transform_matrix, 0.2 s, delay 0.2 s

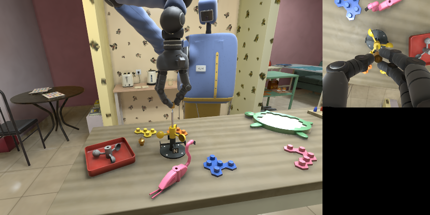R 770 -200 216, 0 0 -100, 38 -93 0, 7, tips 0 -15 176, 15 15 178, -15 13 178. Camera 1355 -154 403, -93 -14 -34, -14 99 -4
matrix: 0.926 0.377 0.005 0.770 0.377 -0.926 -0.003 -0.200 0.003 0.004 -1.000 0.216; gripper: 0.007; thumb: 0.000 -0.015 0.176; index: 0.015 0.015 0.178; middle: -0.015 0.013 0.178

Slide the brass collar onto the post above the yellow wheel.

matrix: 0.926 0.377 0.004 0.770 0.377 -0.926 -0.002 -0.201 0.003 0.003 -1.000 0.206; gripper: 0.000; thumb: 0.000 -0.011 0.175; index: 0.015 0.011 0.176; middle: -0.015 0.010 0.177
